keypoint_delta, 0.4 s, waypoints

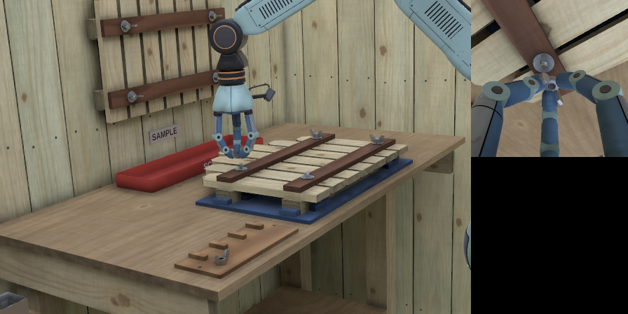R -18 356 1495, 1 100 -1, -9 -1 -100, 10, tips 0 -12 147, 14 9 147, -10 6 146. Base. Camera 467, -1 24 97, 100 6 0

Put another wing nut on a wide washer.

R501510506497500494499500514t500511495i487491492m511494494 B500500500
